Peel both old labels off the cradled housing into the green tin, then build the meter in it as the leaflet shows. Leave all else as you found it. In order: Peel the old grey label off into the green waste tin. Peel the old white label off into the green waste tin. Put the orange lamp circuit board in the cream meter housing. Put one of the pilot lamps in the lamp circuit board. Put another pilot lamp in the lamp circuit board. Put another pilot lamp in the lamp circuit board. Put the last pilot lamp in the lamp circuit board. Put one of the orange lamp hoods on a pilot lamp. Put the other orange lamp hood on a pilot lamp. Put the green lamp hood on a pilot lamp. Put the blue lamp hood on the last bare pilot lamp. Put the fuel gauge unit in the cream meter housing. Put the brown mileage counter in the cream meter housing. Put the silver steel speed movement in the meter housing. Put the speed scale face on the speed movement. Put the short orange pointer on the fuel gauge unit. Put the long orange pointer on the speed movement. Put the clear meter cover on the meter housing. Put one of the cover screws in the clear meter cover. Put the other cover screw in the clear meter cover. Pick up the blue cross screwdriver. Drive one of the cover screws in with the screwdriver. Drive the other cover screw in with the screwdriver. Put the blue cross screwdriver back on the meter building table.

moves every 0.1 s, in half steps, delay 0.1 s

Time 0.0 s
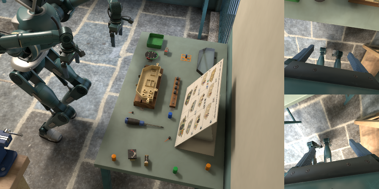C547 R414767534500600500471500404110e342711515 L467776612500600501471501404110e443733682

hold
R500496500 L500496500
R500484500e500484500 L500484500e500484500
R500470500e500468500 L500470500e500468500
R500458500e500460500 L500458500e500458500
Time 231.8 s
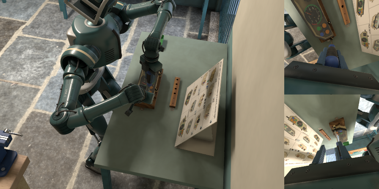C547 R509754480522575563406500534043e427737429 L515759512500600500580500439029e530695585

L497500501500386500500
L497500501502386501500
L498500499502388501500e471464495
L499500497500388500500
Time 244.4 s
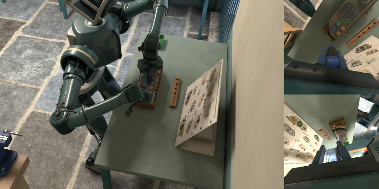C547 R509754480523575563406500534043e427737429 L514760512500600499586500552029e522686584

L499500497503386499500
L501500498502388501500
L501500498500386500500
L500500500500386500500e452470487
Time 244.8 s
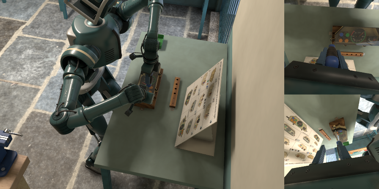C547 R509754480523575563406500534043e427737429 L514760511500600500527500596029e516681583

L500500500502394501500
L501498498500436500500
L503500499500478500500
hold
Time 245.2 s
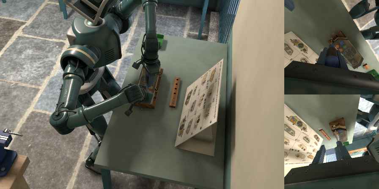C547 R509754480523575563406500534043e427737429 L514760511500600500456500590029e508676580

hold
hold
L501500498
L501504498
L501508498
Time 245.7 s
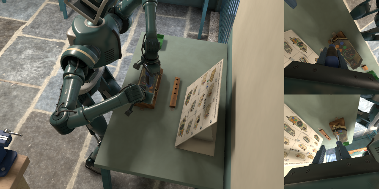C547 R509754480523575563406500534043e427737429 L515760511500600500456500590029e508676580

L500510500
L500510500498508499500e519510503
L500510500498548499500e541524509
L501510498500592500500e549532511
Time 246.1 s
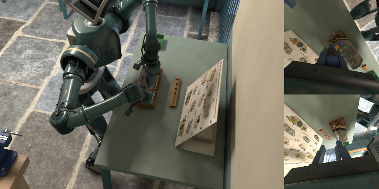C547 R509754480523575563406500534043e427737429 L514761511501600500462500593029e512678581

L501510498499612502500e547534510
L500510500497616501500
L500508500497616501500
L500508500497616501500
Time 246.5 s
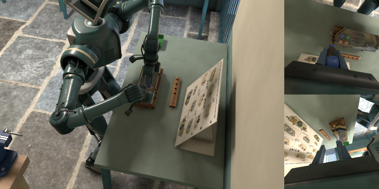C547 R509754480523575563406500534043e427737429 L514761511500600501532499595029e519683582

L500508500497618501500
L500508500497618501500e530532507
L500508500497616501500e528532506
L500508500497616501500e528534506
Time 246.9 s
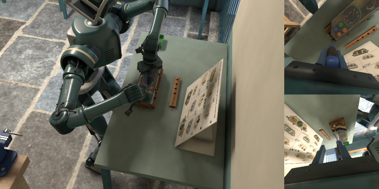C547 R509754480523575563406500534043e427737429 L514761512500600501597499525029e527692584

L503508499496616503500e527534506
L503508499496616503500
L501508498497616501500
L501508498497616501500
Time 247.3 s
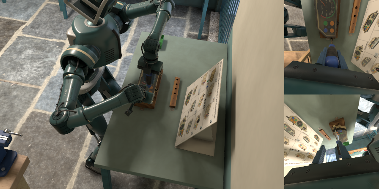C547 R509754480523575563406500534043e427737429 L514761512500600501581500442029e532699584

L503508499497618501500
L503506499496616503500e517530502
L503506499497616501500
L501506498497616501500
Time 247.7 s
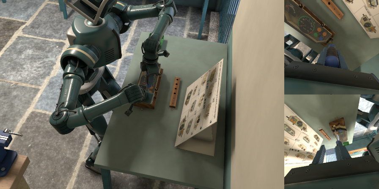C547 R509754480523575563406500534043e427737429 L515761512500600501507501400029e535705584

L502506496497616501500e507518499
L502506496499616502500
L502506496497616501500
L501506498497608501500e507520499
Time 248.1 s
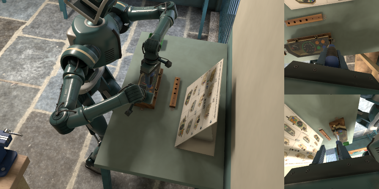C547 R509754480523575563406500534043e427737429 L515761512500600501428501430029e536709583

L501506498497568501500
L501506498498524499500
hold
hold
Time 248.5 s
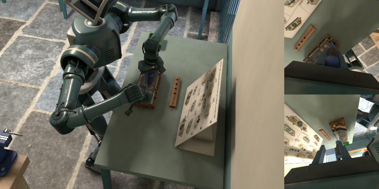C547 R509754480523575563406500534043e427737429 L515761512500600501406500465029e537710583

L501498498500496500500
L501490498500482500500
L500490500498444499500
L501496503498406499500
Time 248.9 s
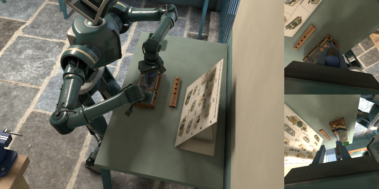C547 R509754480523575563406500534043e427737429 L515760511500600501411500454029e536709583

L501500503499390502500
L500500500501388503500e492474507
L499498502502388501500
L499498502500386500500
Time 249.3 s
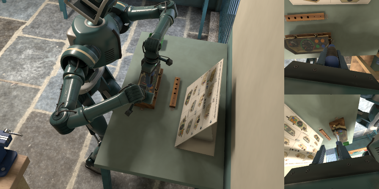C547 R509754480523575563406500534043e427737429 L515760512500600500474500403029e534703584

L499500502500386500500
L499500502502388501500e485470503
L497500501502388501500
L498500499500386500500
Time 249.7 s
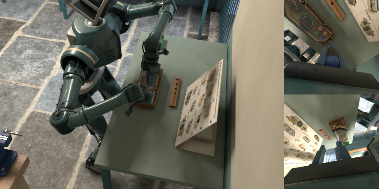C547 R509754480522575563406500534043e427737429 L515760512500600500557500418029e531697585

L500500500500388500500
L499500502500386500500e477464501
L497500501500386500500
L498500499502386501500
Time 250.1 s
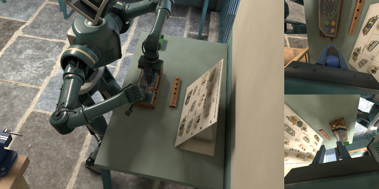C547 R509754480523575563406500534043e427737429 L515760512500600499600500490029e527690585

L498500499502388501500
L500500500500386500500e464464494
L500500500501386498500
L498500499502388501500
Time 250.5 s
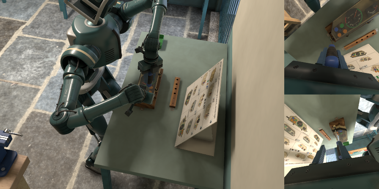C547 R509754480522575563406500534043e427737429 L515760512500600500572500570029e519683584

L501500498500388500500
L501500498500388500500
L500498500502388501500e453472486
L501498498502394501500e459478487
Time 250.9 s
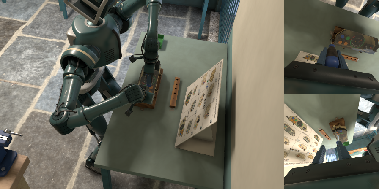C547 R509754480522575563406500534043e427737429 L514760512500600500494500600029e511677581

L501500498501434498500
hold
L500500500500498500500
hold
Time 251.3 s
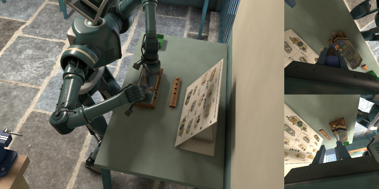C547 R509754480523575563406500534043e427737429 L515760512500600500455500589029e508676580

hold
L501502498500500500500
L501506498
L501510498
L500512500500508500500
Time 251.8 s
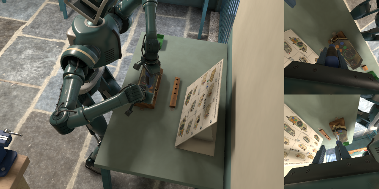C547 R509754480523575563406500534043e427737429 L515761511500600500455500589029e508676580

L500512500500546500500
L500510500500588500500
L499510502497608501500
L501510503497612501500
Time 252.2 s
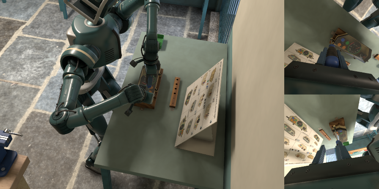C547 R509754480523575563406500534043e427737429 L514761511500600500508500600029e514680582

L500510500498612499500
L500508500500612500500
L502508501499612502500
L504508502497610501500
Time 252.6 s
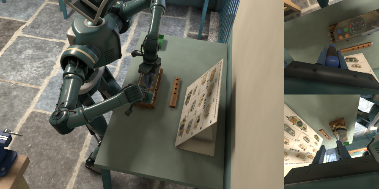C547 R509754480523575563406500534043e427737429 L514761512500600500580500560029e523687583

L502508501497610501500e528532506
L502508501498612499500e525530505
L503508499498612499500e526532503
L504508500498612499500e526534503
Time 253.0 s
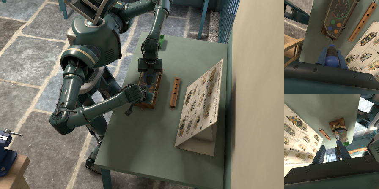C547 R509754480523574563406500534043e427737429 L514761512500600500598500481029e529693584

L504508500498612499500e521532503
L503508499498610499500
L503508499498610499500
L504508497498612499500
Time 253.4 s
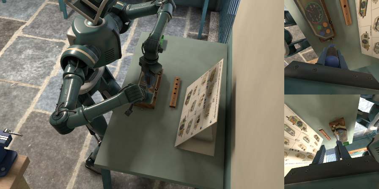C547 R509754480523575563406500534043e427737429 L515761512500600500560500420029e532698584

L504506497497612501500
L504506497497612501500e512526500
L504506497498612499500
L502506496498612499500
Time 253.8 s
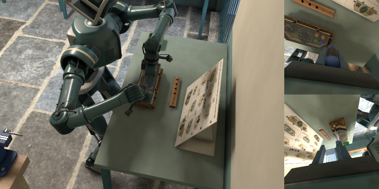C547 R509754480523575563406500534043e427737429 L515761512499600501471501404029e535706584

L502506496498612499500
L501506498496606498500
L501506498498568499500
hold
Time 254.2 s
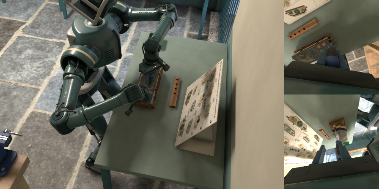C547 R509754480523575563406500534043e427737429 L515761512500600501418500443029e537711583

L500506500500510500500
hold
L500506500498512499500
L500506500500538500500e502502501
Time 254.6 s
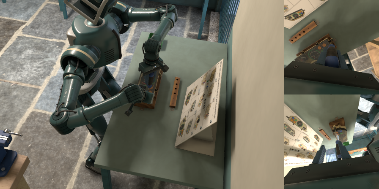C547 R509754480523575563406500534043e427737429 L515761511500600500417500445029e537711583

L500506500500558500500
L500506500500546500500
hold
hold
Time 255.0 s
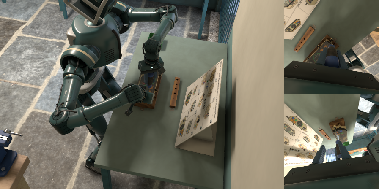C547 R509754480523575563406500534043e427737429 L515761511499600500405499468029e537712583

hold
L502504501501494498500
L502502501501482498500
L501500503501484498500
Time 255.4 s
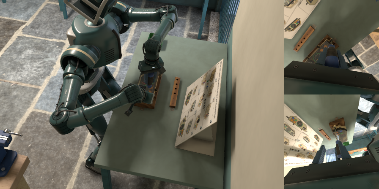C547 R509754480523575563406500534043e427737429 L515761511499600500408499462029e537711583

L501498503
L502494501501498498500
L502490501
L500492500
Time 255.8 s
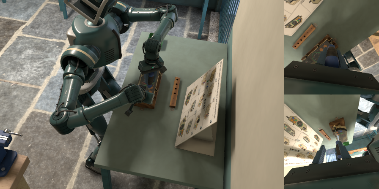C547 R509754480523575563406500534043e427737429 L515761512500600501409500459029e537711583

hold
hold
L500478500
L499458502500494500500
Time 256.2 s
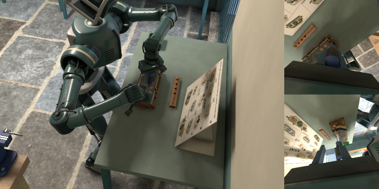C547 R509754480523575563406500534043e427737429 L515758511500600501409500459029e536709583

L501450510500468500500
L505452521500440500500
L509470534500418500500e499466538
L507490545500408500500e504470548
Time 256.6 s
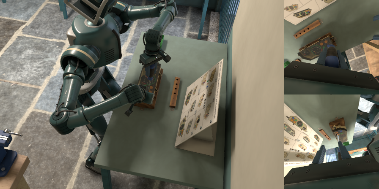C547 R509754480523574563406500534043e427737429 L516749515500600500427500432029e535704585

L507498550500406500500e505474553
L509500550502404501500e502474554
L510500549502404501500e501476553
L510500549500404500500e496476553
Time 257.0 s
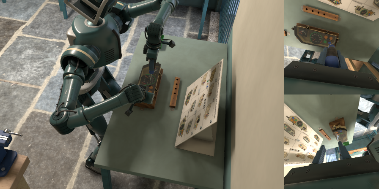C547 R509754480523574563406500534043e427737429 L518749527500600500500500400029e536697600

L510500549500404500500e493474553
L509500550500404500500e491474554
L510500549502404501500e487474552
L510500549502404501500e484476550
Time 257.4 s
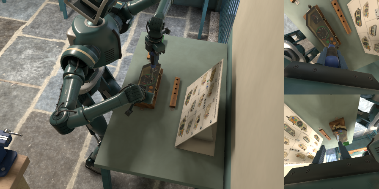C547 R509754480523574563406500534043e427737429 L520749538500600500567500426029e534691612

L510498549500404500500e483476552
L509498550500404500500e480476553
L509500550500404500500e475476550
L510500549502404501500e473478549
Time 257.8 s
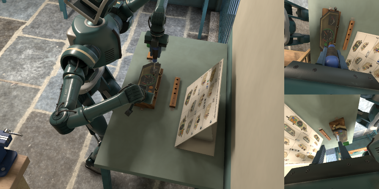C547 R509754480523575563406500534043e427737429 L522749549500600500600500490029e530686624

L510500549502404501500e472480546
L510500549500404500500e472484546
L510498549500404500500e470484547
L510498549502404501500e467484543
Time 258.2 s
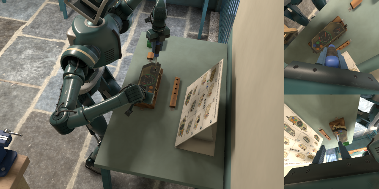C547 R509754480523574563406500534043e427737429 L524749560500600499580501560029e523682634

L510500549502404501500e465486543
L509500550503404499500e478504548
L509498550501404498500e496524553
L510500549500404500500e501532553
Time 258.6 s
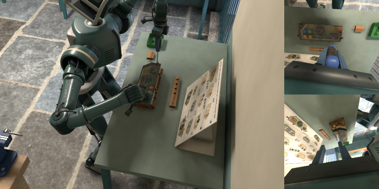C547 R509754480523574563406500534043e427737429 L526749571500600500519500598029e519683645

L510500549500404500500e497532551
L510500549502404501500e495534550
L507504545502406501500e497536544
L508512539500412500500e495532538
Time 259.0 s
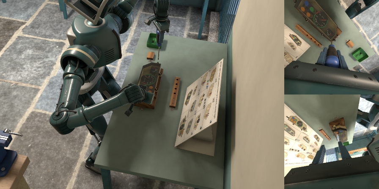C547 R509754480523574563406500534043e427737429 L528749581500600499457500590029e518689654

L505522528500434500500e501528528
L503528515500458500500e507526516
L502528505500478500500e509518505
L500522500
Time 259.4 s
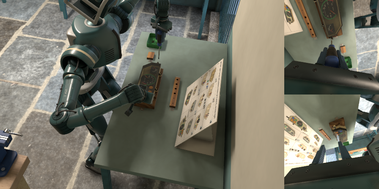C547 R509754480522575563406500534043e427737429 L529755586500600499422500562029e519696660

hold
hold
L500500500
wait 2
L499502502
L501504503
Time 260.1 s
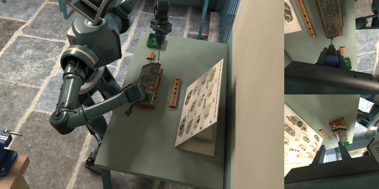C547 R509754480523575563406500534043e427737429 L529757586500600499422501562029e519697661

L501508503
L501512503
L500516500
L500514500500508500500
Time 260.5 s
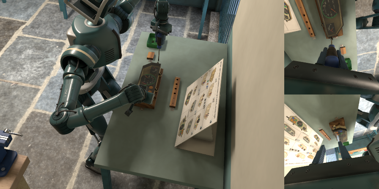C547 R509754480523575563406500534043e427737429 L529759586500600499421501562029e519698661

L500508500500548500500
L500508500500592500500
L500508500500612500500e512520500
L501508498500616500500e509516500
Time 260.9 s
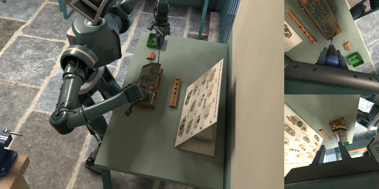C547 R509754480523575563406500534043e427737429 L529759586500600500468500595029e522701661

L500508500500616500500e509516500
L500508500500616500500e511518501
L500508500500616500500e511520501
L500508500500618500500e511520501
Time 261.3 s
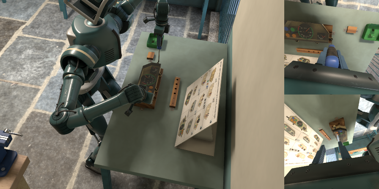C547 R509754480523574563406500534043e427737429 L529759586500600500542500591029e523703661

L502508501499616502500e508518502
L502508501499616502500e508518502
L500508500500616500500e509516500
L500508500500616500500e507514499
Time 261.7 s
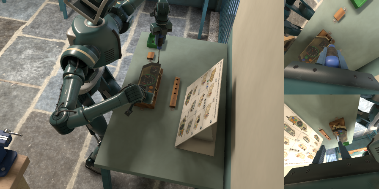C547 R509754480523574563406500534043e427737429 L529760586500600501599500515029e525707661

L500508500500616500500e506516501
L500508500500616500500e508518502
L499508502500616500500e506516501
L499508502500616500500e505516503
